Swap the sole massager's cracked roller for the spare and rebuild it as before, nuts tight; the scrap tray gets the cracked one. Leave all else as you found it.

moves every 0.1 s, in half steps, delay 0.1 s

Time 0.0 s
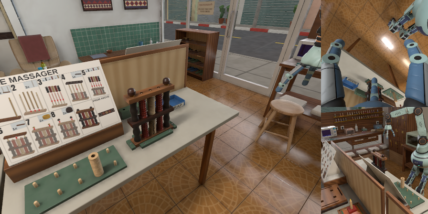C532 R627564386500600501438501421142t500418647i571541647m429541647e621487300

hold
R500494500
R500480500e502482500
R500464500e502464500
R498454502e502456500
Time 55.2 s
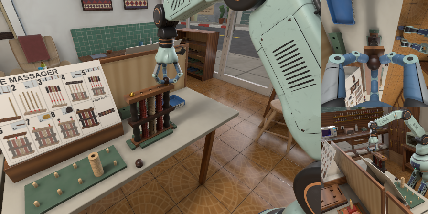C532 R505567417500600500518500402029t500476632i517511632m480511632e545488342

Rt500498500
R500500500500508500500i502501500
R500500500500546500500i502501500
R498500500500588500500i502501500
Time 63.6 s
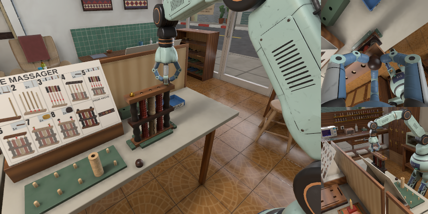C532 R505567417500600500578500437029t500478632i520512633m480511632e545488342

Rt500504498i493496496m507496496
Rt500506497i492496494m508495494
R500498500500492500500t500504498i494497496m506497496
R500498500500450500500t500505499i494496497m506496497
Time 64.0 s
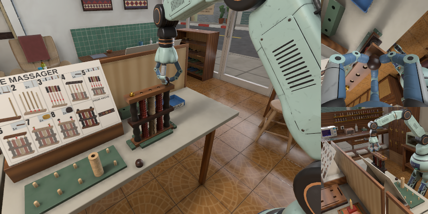C532 R505567417500600500571500430026t500478631i518510632m482510631e545488342

R500498500500408500500
R500498500500388500500t500505498i493495496m507496496
R498498502500382500500t500506497i492494495m509495495
R498498502500382500500t500506496i491494494m510495494
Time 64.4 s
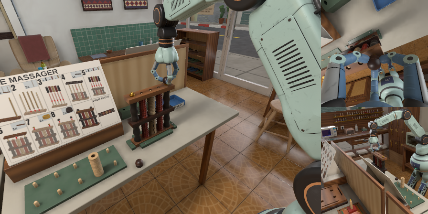C532 R505567417500600500599500490026t500479632i517511632m482510632e545488342

R500498500500384500500t500507496m510494494
R500500500500384500500
R498498500498382500500
R498498500498384500500
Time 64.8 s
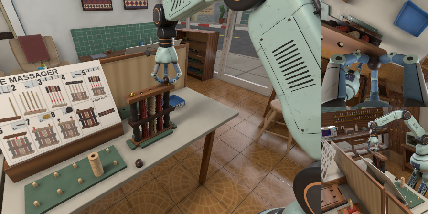C532 R505567417500600501572499570025t500479632i517511632m482510632e545488342

R498500500500384502500
R500498500500382502500
R500498500498384500500
R498500500498384500500
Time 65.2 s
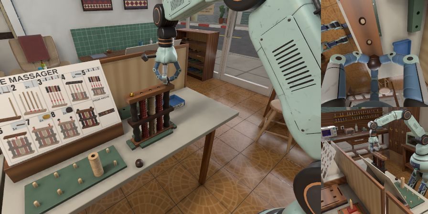C532 R505567417500600501503499600025t500479632i517511632m482510632e545488342

R498498498500384500500i491493494m511495494
R500498498500384500500
R500498498500382500500
R500498498500382500500
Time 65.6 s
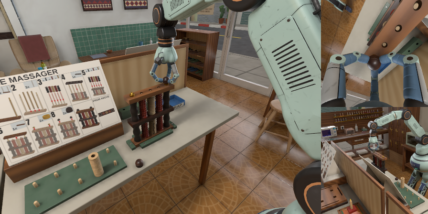C532 R505567417500600501426500567025t500479632i517511632m482510632e545488342

R500498498498382500500
R500498498498384500500
R500500498500382500500
R500500498500382500500
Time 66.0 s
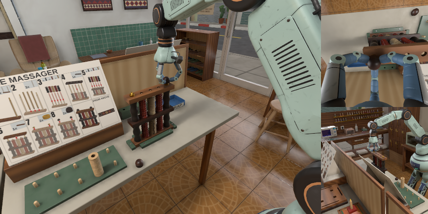C532 R505567417500600500403500475025t500479632i518510632m483511632e545488342

R500498500500382500500
R502498500500384500500
R502500500500384500500t500505497i493495496m508496496
R502500500500382500500t500502499i497498499m503499499
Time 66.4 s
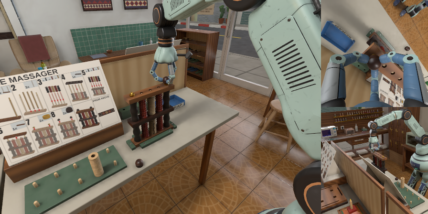C532 R505567417500600500457500410025t500479632i518510632m483511632e545488342

R500500500500398500500t500499500i501500500m499500500
R500500500500478500500t500497500i503501500m497501500
R500500500500562500500t500496500i504502500m496502500
R500500500500602500500
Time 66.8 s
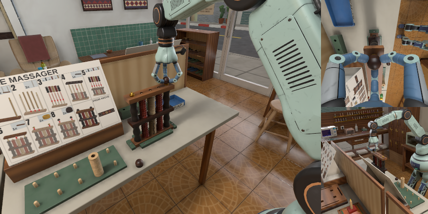C532 R505567417500600500504500400029t500477632i519511633m481511632e545488342

R498500500500608500500
R498500500500608500500i501501500
R498500500500608500500i501501500m499501500
R500500500500610498500
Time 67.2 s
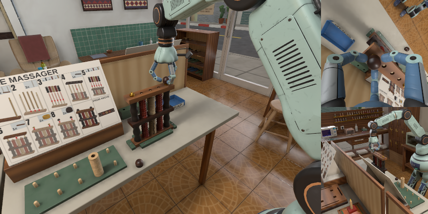C532 R505567417500600500432500426035t500474632i522513633m478513632e545488342

R500500500500610498500m499500500
R500500502500610500500
R500500502500608500500
R500500502500608500500
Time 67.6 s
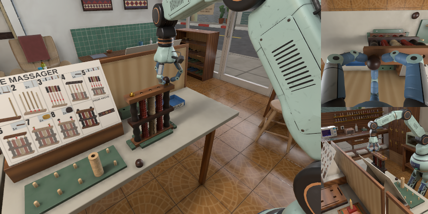C532 R505567417500600500400500500036t500474632i523513633m477513633e545488342

R500500500500610500500
R500500500500608500500
R500500500500608500500
R500500500500608500500
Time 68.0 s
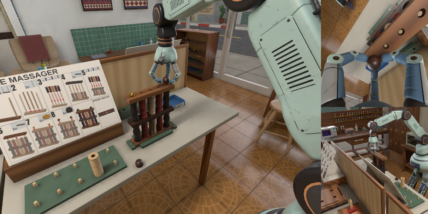C532 R505567417500600500440500580036t500474632i523513633m477513633e545488342

R502500500500608500500
R502500502500610500500
R500500502500610498500t500505501i496497500m504498500
R500500500500608498500
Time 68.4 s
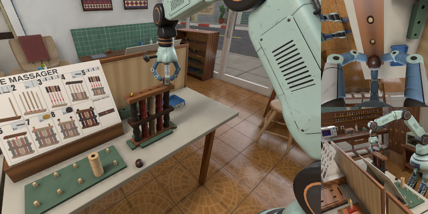C532 R505567417500600500507500600036t500474632i523513633m477513633e545488342

R500500498500606500500i496497500m504498500
R502500500502586500500t500499499i499500499m501500499
R502500500500556500500t500501498i496498497m504497497
R500500500500486500500t500505496i492496495m508495495
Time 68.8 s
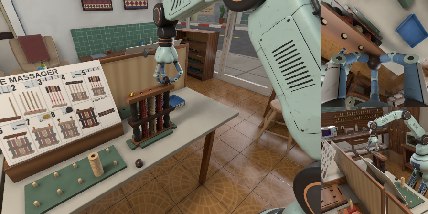C532 R505567417500600500573500568029t500477633i519511633m481512633e545488342

R498500500500420500500t500508496i490494494m509494494
R498498500500392500500
R498498500500386500500t500507497m510495495
R498498500500386502500i492493495
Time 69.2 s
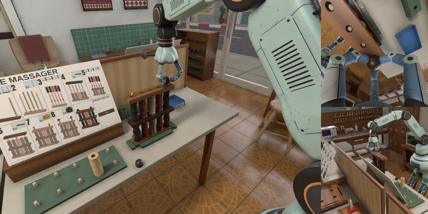C532 R505567417500600500540500592026t500478632i517511631m482510631e545488342

R498498498500384502500
R500498498500384500500
R498498498500384500500
R498498498500384500500
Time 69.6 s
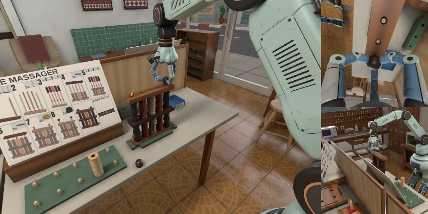C532 R505567417500600501447499585025t500478632i517511632m482510632e545488342

R500498498500386500500
R500498498500386500500
R500500498500386500500
R500500500500386500500
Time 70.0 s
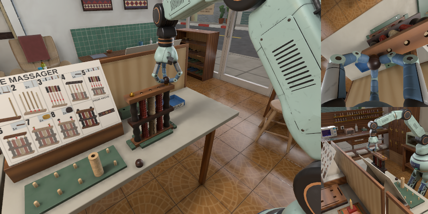C532 R505567417500600501403500525025t500478632i517511632m482510632e545488342

R500498500500384500500i492492494
R500498498500384500500
R502498498500386500500
R502498500500386500500
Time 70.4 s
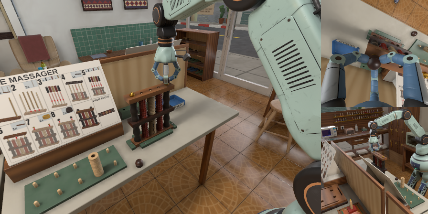C532 R505567417500600500418500443025t500478632i517510632m482510632e545488342

R502498500500386500500
R502496500500384500500
R502496500500394500500
R500498500500434500500
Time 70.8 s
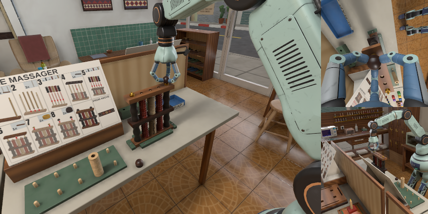C532 R505566417500600501500501400025t500478632i518510632m483510632e545488341

R500500500500476500500
Ri493493494m506495496
Rt500505497i494494496m504496497
R500498500
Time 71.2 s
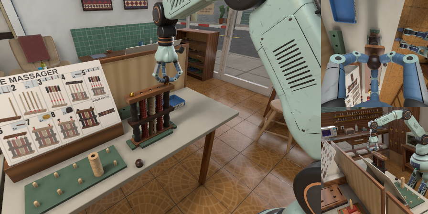C532 R505566417500600501520501402025t500478632i518510632m483510632e545488341

R500486500
R500472500500502500500i494495496
R499462492500512500500
R497460480500522500500
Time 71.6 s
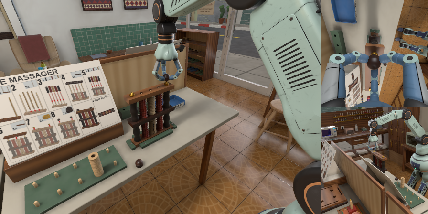C532 R505562416500600501518501402026t500478632i518509632m482510632e546487340

R495478454498532500500
R492508430498540500500
R487538411500544500500t500506497m505496497
R483560401500544500500t500507497i493494495m506495497
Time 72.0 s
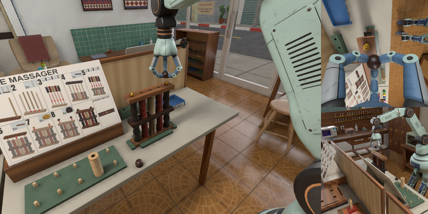C532 R504559407500600500497500400026t500477632i518509632m482510632e547482334

R479572402500542500500t500508496i492493494m507495496
R472574409500540498500i491493493m508494495
R461578417498540500500
R452584424498540500500
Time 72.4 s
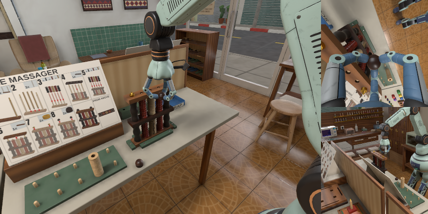C532 R498576384500600501462501408025t500477632i518509632m483509632e547477324

R450590437498538500500
R452600449500538500500
R464608463500540500500
R474614474500542502500
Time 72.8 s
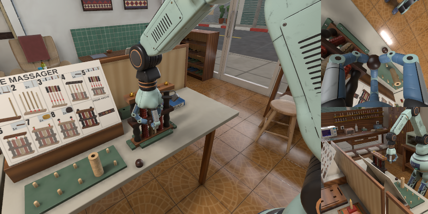C532 R488594373501600500440500420025t500477632i518509632m483509631e540481325

R485614484500542502500
R493606493500538502500
R497584496500524500500
R500556500
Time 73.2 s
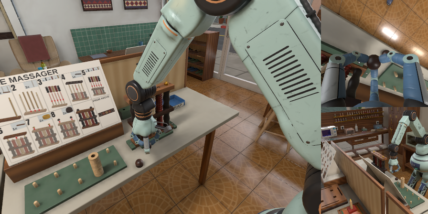C532 R484618369500600500418500442025t500477632i518509632m483509631e529491333

R502528500
R502510500500500502500t500506497i494495496m504497498
hold
hold
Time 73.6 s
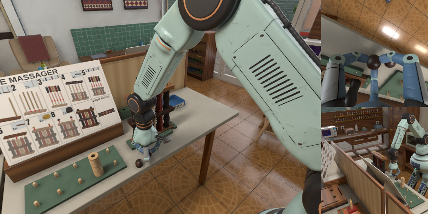C532 R484626368500600500416500445026t500477632i518509632m482509632e525495335

hold
R500512500
R502526500500498500500
R502526500
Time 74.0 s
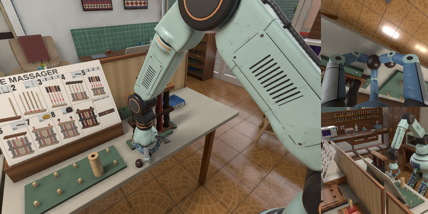C532 R484628368500600500416500445026t500477632i518509632m482510632e524497336

R502518500t500505497i496496497m503497498
R500510500t500502499i498499499m501499499
Rt500499500i501500500m499500500
Rt500497500i503501500m497502500
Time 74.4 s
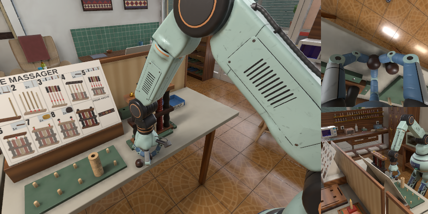C532 R485631368500600500417500445026t500477632i518509632m482510632e523498337

Rt500495500i504502500m496502500
hold
Rt500498500i503502500m498502500
Ri502502500m499501500
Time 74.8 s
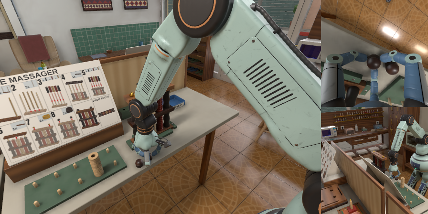C532 R485631368500600500417500445036t500472633i522511632m478512632e523498337

Rt500501500m499501500
hold
Ri500501501
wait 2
R500476500
R500448500t500504500i496498500m504498501
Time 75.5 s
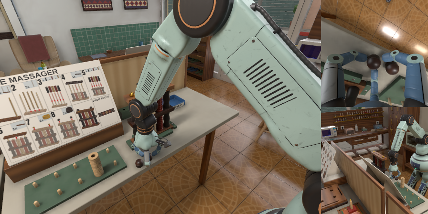C532 R485631368500600500417500445038t500473633i523513633m477513632e523498337

R504422501502506500500t500503499i497498498m503499499
R511404504500512500500t500504500i497498500m503499500
R524392509500514500500t500502499i496498498m503498498
R539388514500516498500t500501501i499500501m501499501
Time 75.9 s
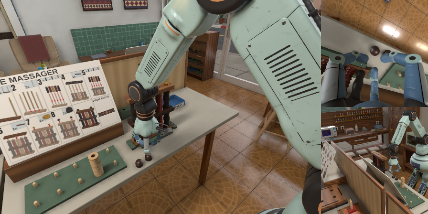C532 R486613369499600500414500449030t500477632i520512632m480512632e531489332

R552392521500516498500t500501499i497498498m504498498
R561400527500516498500t500499501i501500501m499500501
R559404540498516498500t500500501
R551408555498516500500m498501501
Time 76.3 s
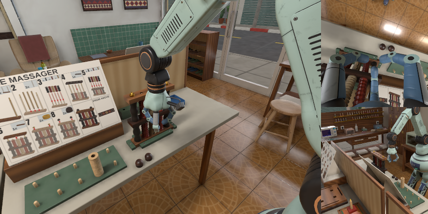C532 R498590374500600501408500460027t500477632i518510632m482510632e545478323

R537410571500516500500
R524416581500516498500t500500499
R512424591500518498500
R500430597500518498500
